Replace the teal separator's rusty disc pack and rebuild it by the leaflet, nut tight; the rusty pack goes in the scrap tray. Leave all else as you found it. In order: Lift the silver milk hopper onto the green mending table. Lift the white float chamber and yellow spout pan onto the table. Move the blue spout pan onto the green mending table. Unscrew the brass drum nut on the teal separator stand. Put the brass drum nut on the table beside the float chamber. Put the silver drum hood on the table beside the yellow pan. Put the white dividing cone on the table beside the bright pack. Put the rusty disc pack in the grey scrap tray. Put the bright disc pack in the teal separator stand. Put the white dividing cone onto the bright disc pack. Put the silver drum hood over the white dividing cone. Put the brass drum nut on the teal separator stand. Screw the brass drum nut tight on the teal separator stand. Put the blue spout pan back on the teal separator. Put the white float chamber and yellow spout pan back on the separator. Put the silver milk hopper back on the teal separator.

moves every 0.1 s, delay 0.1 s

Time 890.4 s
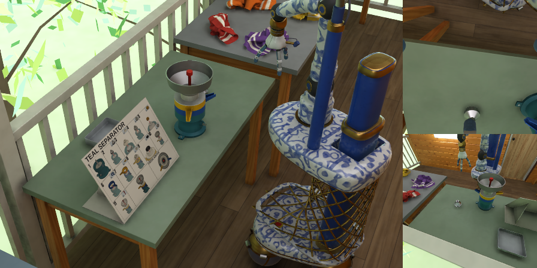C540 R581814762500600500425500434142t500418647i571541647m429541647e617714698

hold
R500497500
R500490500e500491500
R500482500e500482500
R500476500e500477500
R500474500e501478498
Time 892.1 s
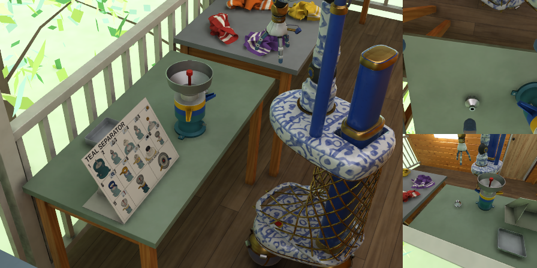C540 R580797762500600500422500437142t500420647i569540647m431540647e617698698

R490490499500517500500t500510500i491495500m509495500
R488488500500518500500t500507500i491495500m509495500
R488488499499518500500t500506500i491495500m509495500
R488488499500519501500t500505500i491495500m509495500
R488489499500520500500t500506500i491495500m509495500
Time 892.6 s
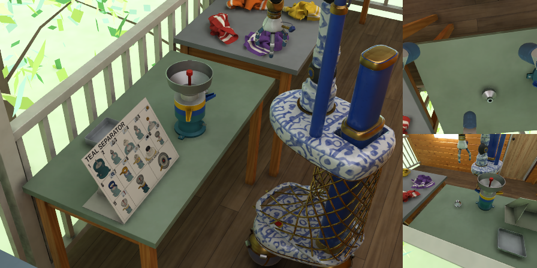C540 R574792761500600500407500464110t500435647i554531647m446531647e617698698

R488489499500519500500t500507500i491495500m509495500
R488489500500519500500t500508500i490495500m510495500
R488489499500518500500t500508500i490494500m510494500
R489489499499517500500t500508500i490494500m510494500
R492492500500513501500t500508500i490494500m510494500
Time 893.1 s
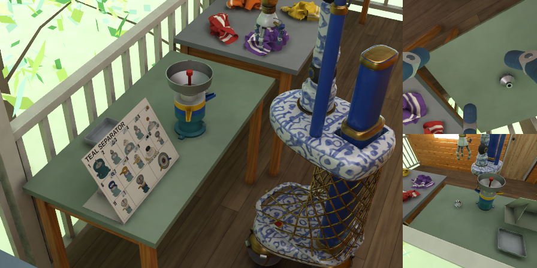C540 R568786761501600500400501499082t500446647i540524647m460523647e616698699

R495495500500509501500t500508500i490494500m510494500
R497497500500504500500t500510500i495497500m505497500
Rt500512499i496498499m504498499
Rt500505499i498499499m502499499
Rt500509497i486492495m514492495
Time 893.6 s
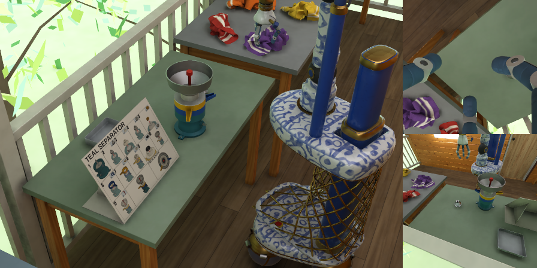C540 R565784761500600500401500510057t500461647i530518647m470518647e615698700

Rt500502500i499500500m501500500
Rt500503501i502501501m498501501 B504506505
Rt500503500i499500500m501500500 B510516512
Rt500502501i503502501m497502501 B516527521
R497500499 B521537529
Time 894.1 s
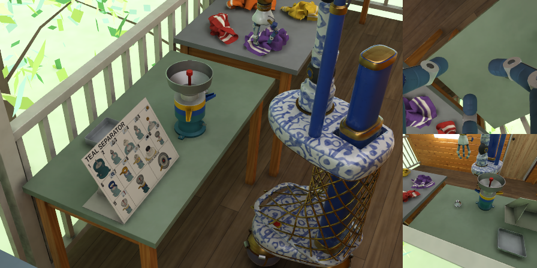C540 R559784759500600500400500508047t500466646i526515646m474515646e608698698

Ri504502501 B526545536
B529551540
Rm499500500 B531555543
B532556544
B531554542
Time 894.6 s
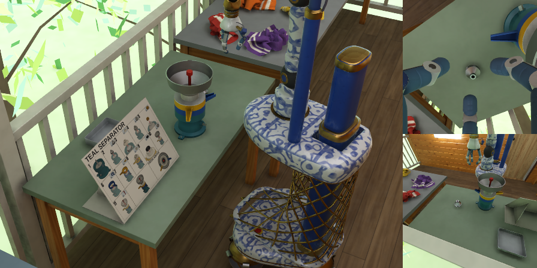C540 R520784741500600500400500493052t500466647i529517647m471517647e576698687

B528550538
B524543533
B520534527
B514523519
B507512510
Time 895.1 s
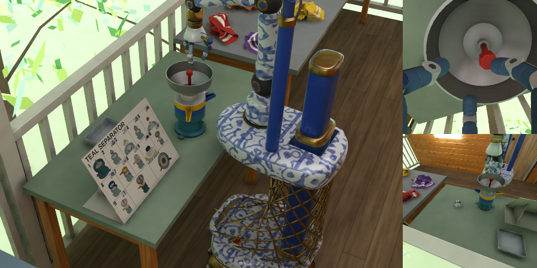C540 R488784721500600500402500481052t500466647i529517647m471517647e553698676

hold
hold
hold
hold
hold
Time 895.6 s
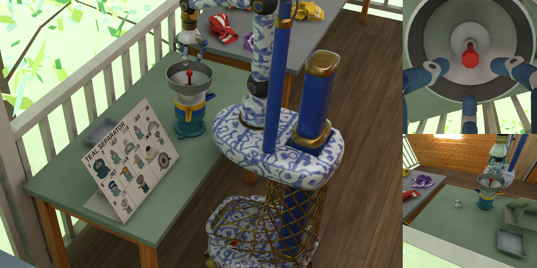C540 R486784719500600500402500480052t500466647i529517647m471517647e552698675

hold
R500509501
R499519501
R499527501
R500530501
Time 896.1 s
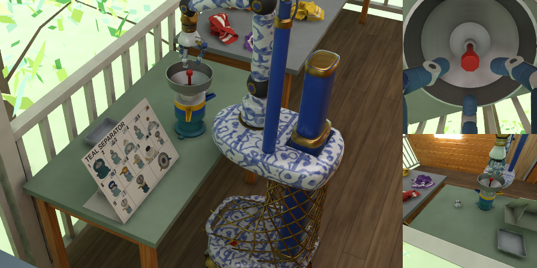C540 R486789719500600500402500480052t500466647i529517647m471517647e550698678

R500531501
R500532501
R500532500
R500531500
R500526500
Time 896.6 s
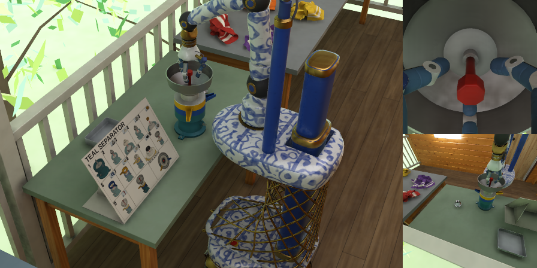C540 R486807719500600500402500480052t500466647i529517647m471517647e544699685

R500519500
R501514500
R500511500
R500506500
hold
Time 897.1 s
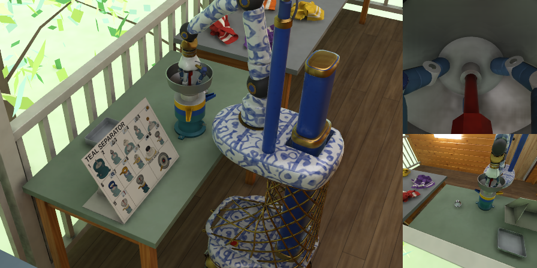C540 R486816719500600500402500480052t500466647i529517647m471517647e541701688

hold
hold
Rt500504500i498499500m502499500
Rt500509500i493496500m507496500
Rt500513500i490494500m510494500
Rt500513500i490494500m510494500
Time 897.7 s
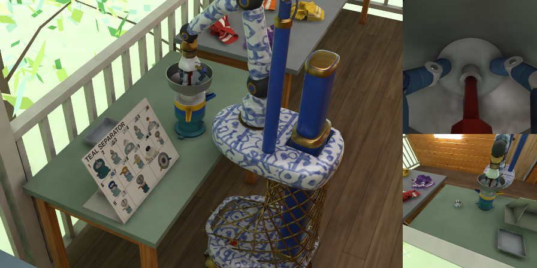C540 R486816719500600500402500480043t500472647i526515647m474515647e541700688

Rt500512500i490494500m511494500
Rt500506500i491495500m507496500
Rt500501500i495497500m505497500
Rt500507497i493496497m506496497
Rt500518490i481489487m519489488
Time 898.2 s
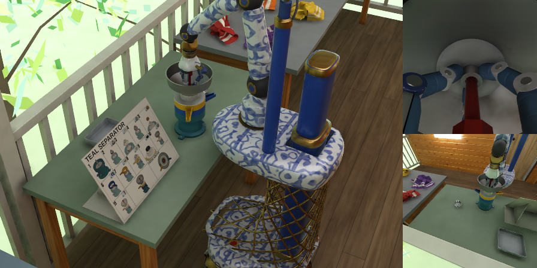C540 R486816719500600500402500480020t500483647i517509648m485508647e541700688

Rt500523487i475486482m524487483
R500498501t500516492i482489489m518490489
R500489501500501500500i482489489m518490489
R502481503500503500500t500517492i481488488m519489488
R508480511500506500500
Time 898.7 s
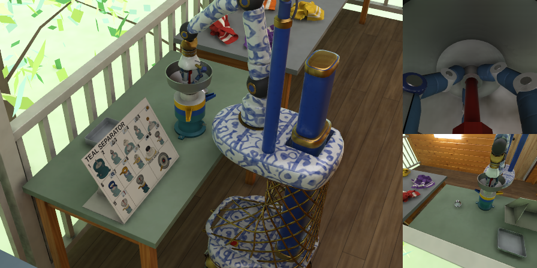C540 R486812720500600500402500482017t500485646i515509646m486508646e543700686

R514484523500509500500t500518491i479488487m521488487
R520493536500513500500t500520489i477487484m523487484
R525502543500515500500t500521488i475486483m524486483
R527509547500516499500
R527513547501517499500
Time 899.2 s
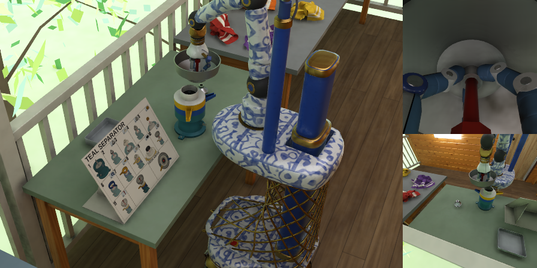C540 R498810739500600499400500505016t500485646i515509646m486508646e544700691

R526515546501517500500
R527516545501517500500
R527518546501517500500
R526520546501516500500
R526521545501516499500
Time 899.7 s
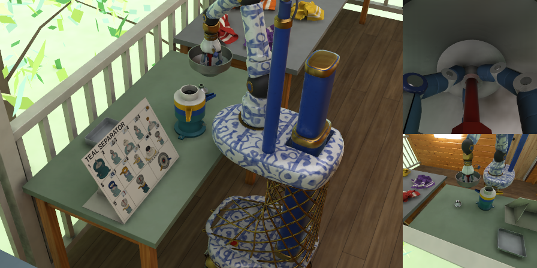C540 R512820763500600499406500535016t500485646i515509646m486508646e541706707

R526521544501517499500
R525522544501517500500
R525523544501517500500
R525525543501516500500
R524526543501516500500
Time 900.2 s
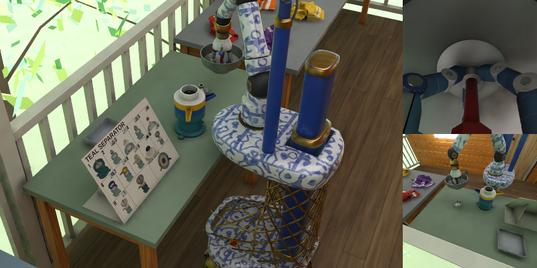C540 R526833786500600499422501562016t500485646i515509646m486508646e541717726

R523527542501517500500
R523529541501517499500
R522531539501516500500
R520533537502516500500
R517536531502515500500
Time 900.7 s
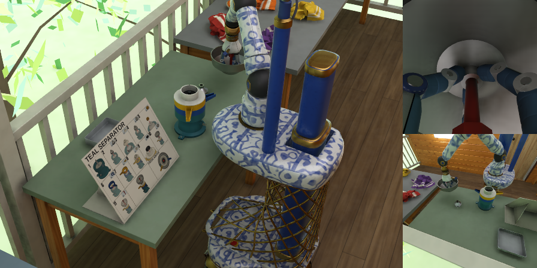C540 R539849807500600499444501583016t500485646i515509646m486508646e542735743

R511536522501513500500
R505531511501508500500
R501525504
R499517500
R499511500
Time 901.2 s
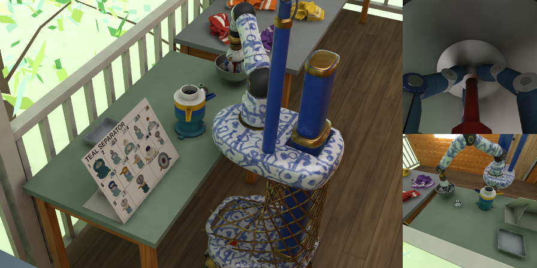C540 R542865813500600500455500589016t500485646i515509646m486508646e543748751

R500505500
R500501500
hold
hold
R499500500t500510495i487493493m513492493
Rt500499500i499500500m501500500
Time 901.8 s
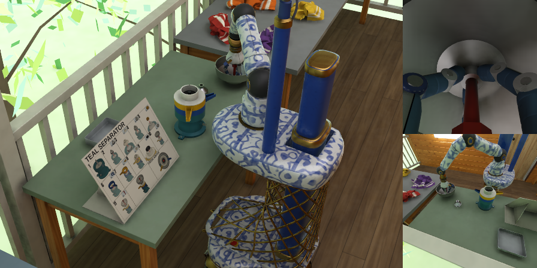C540 R542867813500600500455500589016t500485646i515509646m486508646e542750751

R500500500i501500500m499500500
Rt500499500i501500500m499501500
Rt500499499i501501499m499501499
R500497499t500498499i501501499m498501499
R500488499t500490500i507504500m493504500
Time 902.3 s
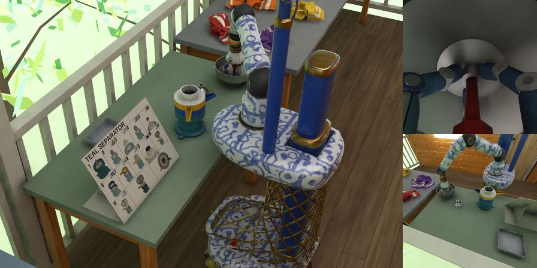C540 R542866813500600500455500589022t500482646i518511646m483510646e543749751

R500477499t500485500i512507500m488507500
R500467499t500482500i515509500m485509500
R500459500t500482500i516509500m484509500
R500455500t500482500i516509500m483509500
R499455498500502500500t500482500i517509500m483509500
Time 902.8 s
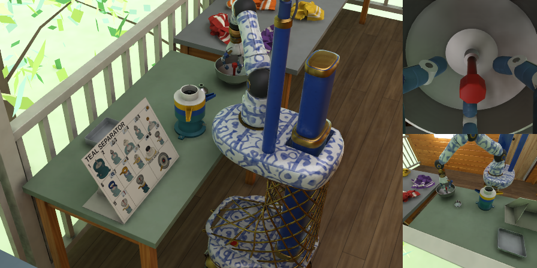C540 R542848813500600501455500589068t500458647i536521647m464521646e543738745

R495455491500508500500t500482500i517510500m483510500
R491455483499513500500t500482500i517510500m483510500
R485460473499516500500t500482500i517510500m484510500
R480467465499518500500t500485500i516509500m484510500
R476474459499518500500t500486501i514508500m485509500
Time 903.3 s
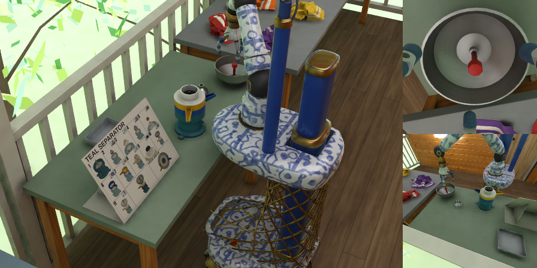C540 R536827803500600501476500597126t500430647i562536647m439535647e540722731

R475478457500517500500
R474483455500517501500t500492500
R474486454499517501500t500496499i501500500
R473488454498517500500
R473490454499517500500
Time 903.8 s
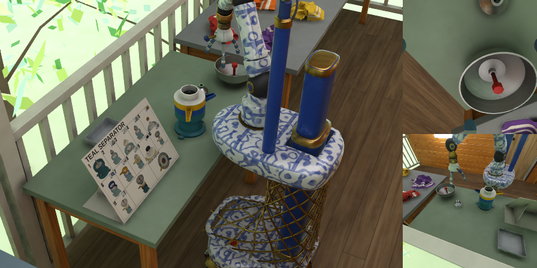C540 R522817779500600501508499600142t500418647i571541647m429541647e536709711

R473492453499517500500
R473493452499518500500
R473494453499517500500
R473495453499517500500
R473495453499517500500
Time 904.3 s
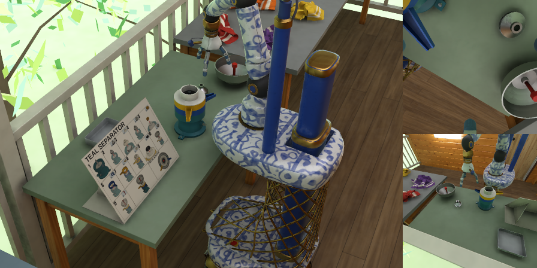C540 R507813754501600501539499592142t500418647i571541647m429541647e538702694

R473496453499517501500
R473497453499517501500
R473498454499517500500
R474498456499517500500
R476499459499515500500
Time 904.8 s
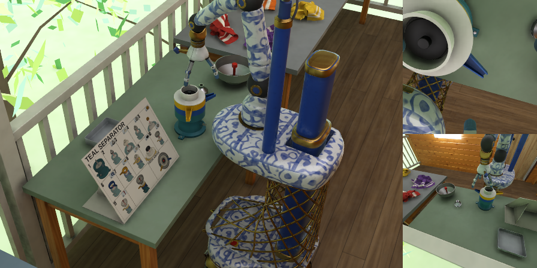C540 R492812729500600501565499576142t500418647i571541647m429541647e541700684

R482500468499512500500
R488500479499508500500
R494499490499504501500
R498499497
hold
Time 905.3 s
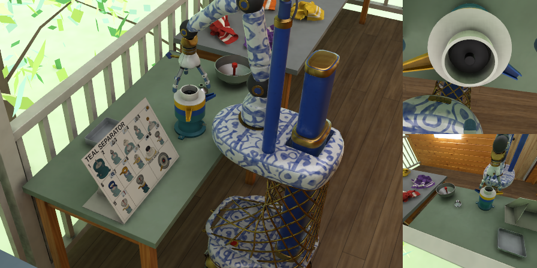C540 R486811719500600500575500567142t500418647i571541647m429541647e541700682

hold
R500511501
R500523502
R500531502
R500533501
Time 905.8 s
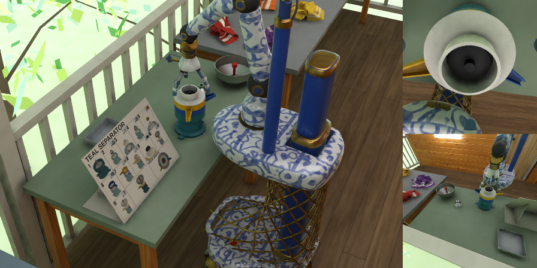C540 R486820720500600500574500567142t500418647i571541647m429541647e535701685

R500530501
R500525501
R500519500501500500500
R500513500
R500507500
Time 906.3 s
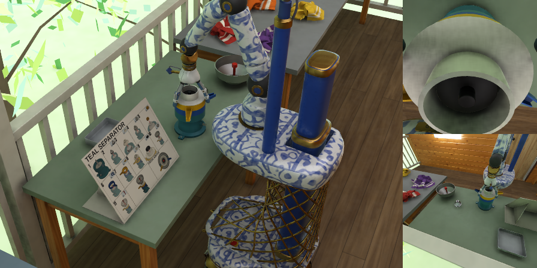C540 R486832720500600500575500567142t500418647i571541647m429541647e526705689

hold
hold
hold
R500499499t500506500i495497500m505497500
R500499497t500511500i490495500m510494500
Rt500512500
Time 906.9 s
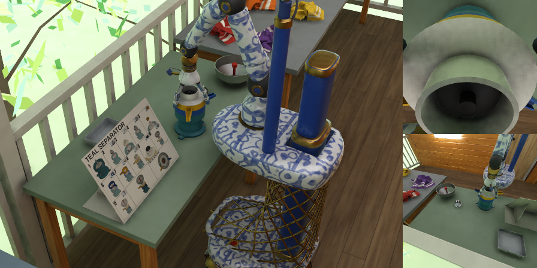C540 R486833719500600500574500567136t500424647i566538647m434538647e526705688

Rt500509500i491495499m508495499
Rt500501502i496498502m504497502
Rt500510503i484490504m517489504
Rt500520504i472483504m530482504
R500498500t500524503i469482503m533481503
